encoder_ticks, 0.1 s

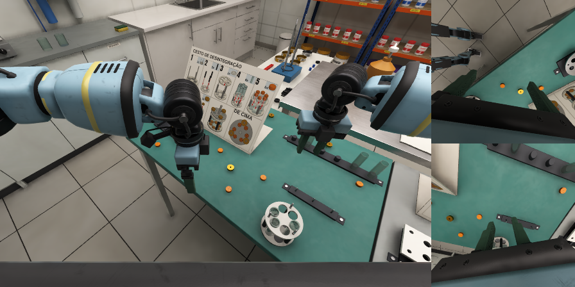R joints 103 50 -93 100 -91 87 -120, 480 -270 151, 0 0 -100, -17 -99 0, 36. L joints 110 23 -102 106 -86 79 -9, 411 59 150, 0 -1 -100, 100 -1 0, 110. Torso joints 497. Base. Head 0 47. Camera 121 0 561, 68 0 -73, 0 -100 0
3216,2612,985,3183,1018,3036,680,36,3299,2311,885,3256,1068,2944,1949,110,497,0,0,2048,2049,2583

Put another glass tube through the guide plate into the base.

3204,2578,987,3040,1014,3033,657,36,3299,2312,886,3255,1068,2944,1949,110,497,0,0,2048,2049,2583
